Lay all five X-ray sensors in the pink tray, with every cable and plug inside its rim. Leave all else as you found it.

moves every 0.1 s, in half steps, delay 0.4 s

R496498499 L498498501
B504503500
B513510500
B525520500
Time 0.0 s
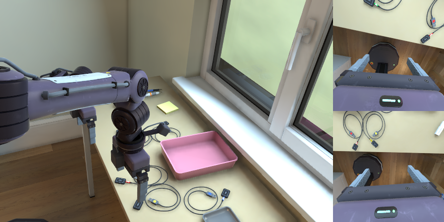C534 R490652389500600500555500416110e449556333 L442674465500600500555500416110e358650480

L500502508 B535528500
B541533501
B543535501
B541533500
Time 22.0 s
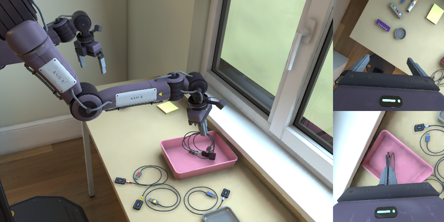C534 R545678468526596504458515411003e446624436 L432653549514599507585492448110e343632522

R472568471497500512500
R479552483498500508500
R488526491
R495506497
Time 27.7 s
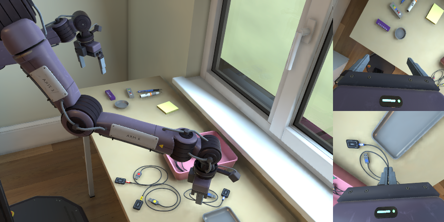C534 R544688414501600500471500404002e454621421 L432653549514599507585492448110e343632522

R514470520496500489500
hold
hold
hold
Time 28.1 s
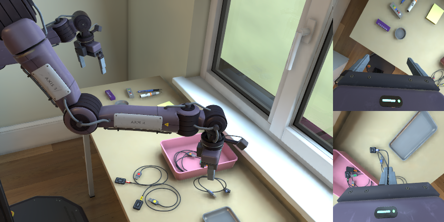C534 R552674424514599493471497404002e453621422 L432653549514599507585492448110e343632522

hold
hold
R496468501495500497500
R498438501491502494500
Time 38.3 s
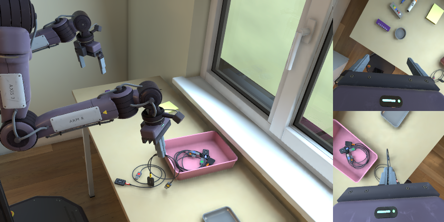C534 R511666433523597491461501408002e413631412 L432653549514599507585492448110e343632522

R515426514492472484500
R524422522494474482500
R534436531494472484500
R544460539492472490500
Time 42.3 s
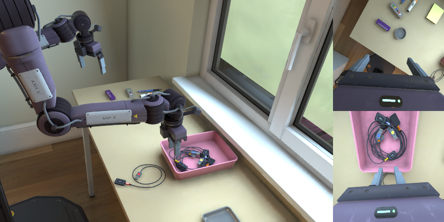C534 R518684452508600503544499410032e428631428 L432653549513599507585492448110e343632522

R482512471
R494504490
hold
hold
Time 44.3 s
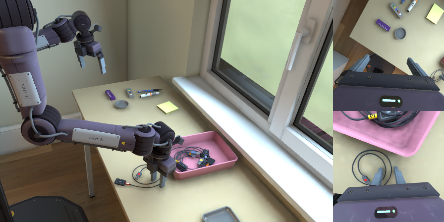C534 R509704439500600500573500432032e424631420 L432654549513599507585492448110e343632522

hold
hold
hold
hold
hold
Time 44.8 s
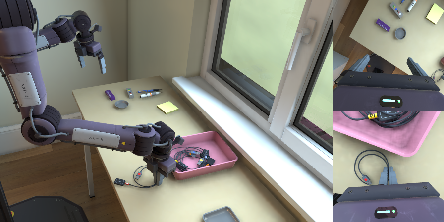C534 R509704439500600500573500432002e424631420 L432653549514599507585492448110e343632523

R496468501500500498500
R491438504
R474420506502500492500
R457414506502500484500
R445416507499500477500
R440424508496500474500
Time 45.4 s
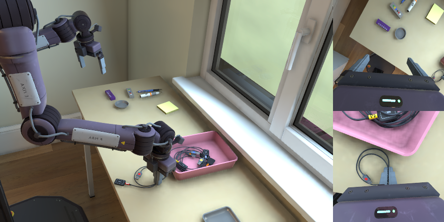C534 R508698439501600500573500432002e422632422 L432653549513599507585492448110e343632523

R445438507497500477500
R453452505498500483500
R472472506498500489500
hold
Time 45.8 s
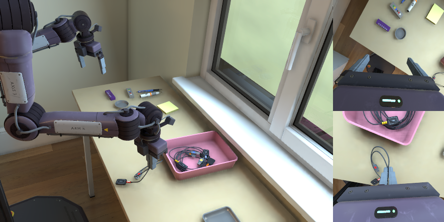C534 R499682440514599500572490432003e404631420 L432654549513599507585492448110e343632523

hold
hold
R498498500
hold
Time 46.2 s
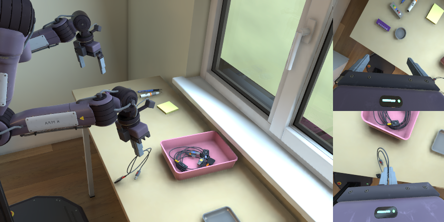C534 R492673442525597498570480432003e396629411 L432653549514599507585492448110e343632523

R497498497
hold
hold
hold
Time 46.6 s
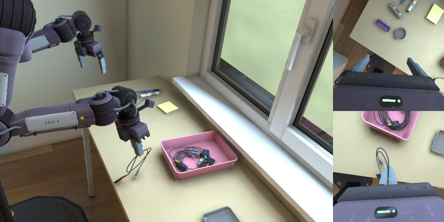C534 R492673442525597498570481432003e396629412 L432654549514599507585492448110e343632522

hold
R499470498498500489500
R499438498495500478500
R501416502496496474500
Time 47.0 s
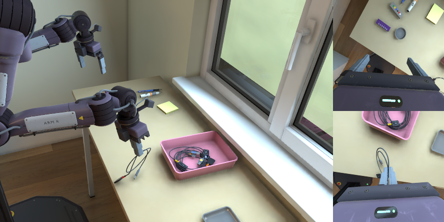C534 R492673442525597498570481432003e396629412 L432654549514599507585492448110e343632523

R506406508498492475500
R517410516499490477500
R527422523501488480500
R538452530501488488500
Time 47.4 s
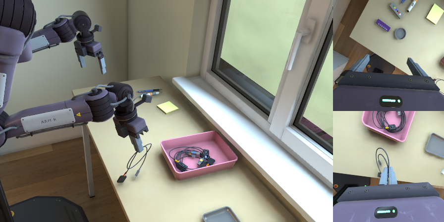C534 R492665441535594496568472433003e396626401 L432654549514599507585492448110e343632522

R549478536501490496500
R561492545502488499500
R568498551502488499500
R573498556500490500500
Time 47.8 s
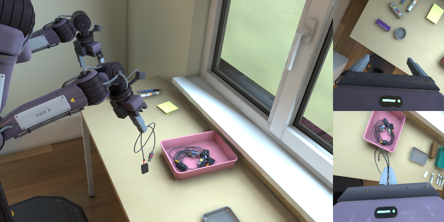C534 R497647445549587500568461438003e400627403 L432653549514599507585492448110e343632523

R575496557500490502500
R569496554499488504500
R559502547496488507500
R547516538493490511500
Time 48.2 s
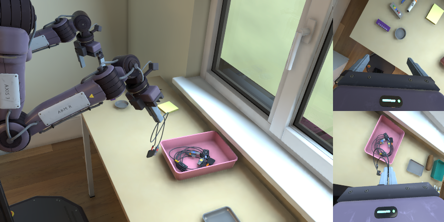C534 R511646456549587505573462443003e416631414 L432654549514599507585492448110e343632523

R538536530490490514500
R528562521490490518500
R519578515489492522500
R509578506492494523500
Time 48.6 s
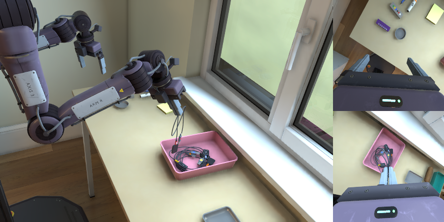C534 R527647468543590506580465452003e432630424 L432654549514599507585492448110e343632523

R506568499498494518500
R521564491502496509500
R542564479504498501500
R558566473507500497500
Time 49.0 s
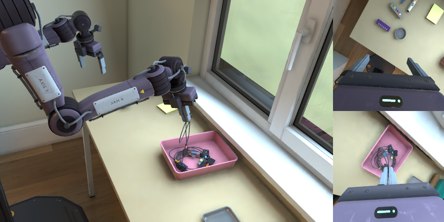C534 R532663471528596501588475459003e441627428 L432654549514599507585492448110e343632522

R565568470509500496500
R562572474
R553572478503500497529
R537562482
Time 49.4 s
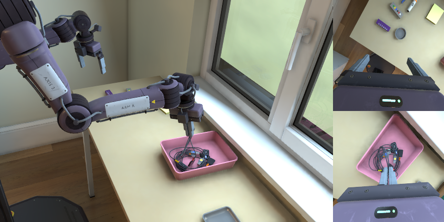C534 R539676469524597503589479460003e448624426 L432653549514599507585492448110e343632522

R519548488
R507526496
R500506498
hold
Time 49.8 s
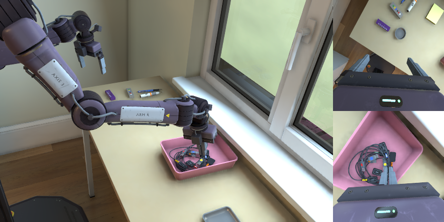C534 R553694463525597507589480459003e459618426 L432654549514599507585492448110e343632522

hold
hold
hold
hold
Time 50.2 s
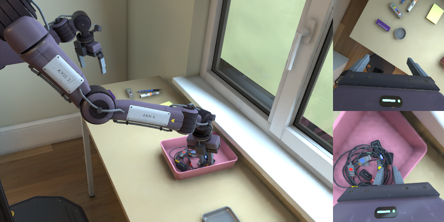C534 R554698462526596507589479459032e461616427 L432653549514599507585492448110e343632522

hold
hold
R496496501
hold
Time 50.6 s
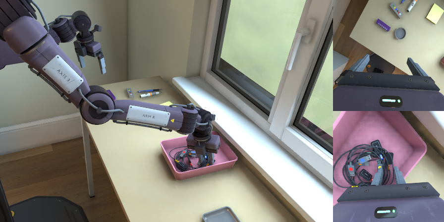C534 R554698462526596507589479459032e461616427 L432654549513599507585492448110e343632522

hold
hold
R498470501499498504500
R496442501499498506500
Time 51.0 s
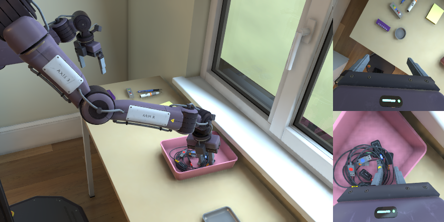C534 R554698462526596507589479459032e461616426 L432653549514599507585492448110e343632522

R489420502496500501500
R476414505495502497500
R455422510496500493500
R428440516497500493500
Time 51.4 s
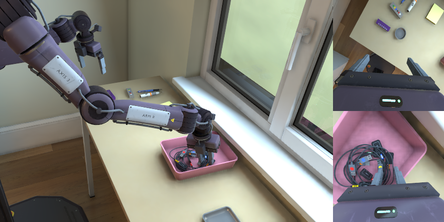C534 R554692463524597507590481460032e461616426 L432653549513599507585492448110e343632522

R413458518499500496500
R407468521
R407472521501500496500
R406472523504500493500
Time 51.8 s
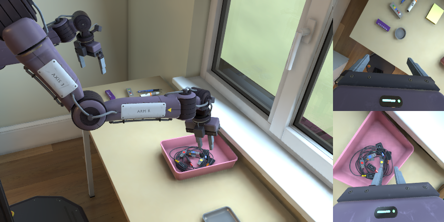C534 R545676464528596503589476460032e450623424 L432653549513599507585492448110e343632522

R405472520508500494500
R409474519507498496500
R424480517506498499500
R443484513503500503500
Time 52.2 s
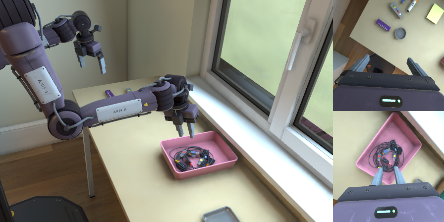C534 R528670468531595504588473460032e433630421 L432654549513599507585492448110e343632523

R470492507
hold
R498500500
hold
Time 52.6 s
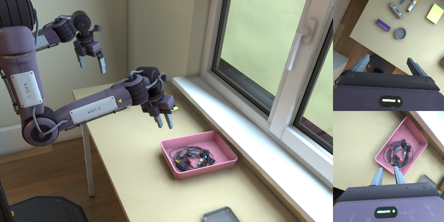C534 R510664472534594509587473460032e420632419 L432653549514599507585492448110e343632522

hold
hold
hold
R498500500
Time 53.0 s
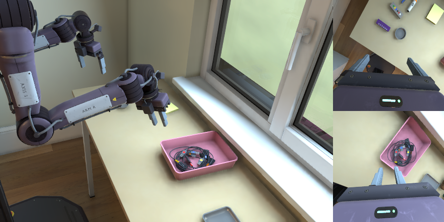C534 R508664472533594509587473459032e419632420 L432654549514599507585492448110e343632522

hold
hold
hold
hold
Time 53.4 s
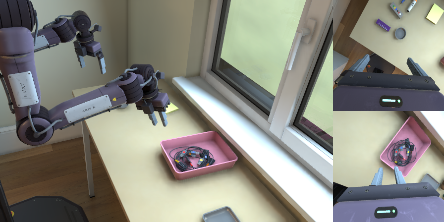C534 R508664472533594509587474459032e419632420 L432653549514599507585492448110e343632523

hold
hold
hold
hold
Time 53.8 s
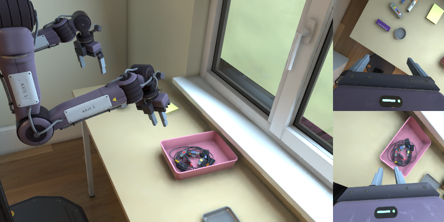C534 R508664472533594509587474459032e419632420 L432654549514599507585492448110e343632523

hold
hold
hold
hold
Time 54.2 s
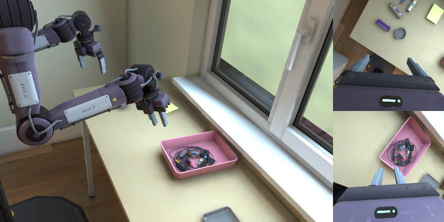C534 R508664472533594509587474459032e419632420 L432653549514599507585492448110e343632523

done
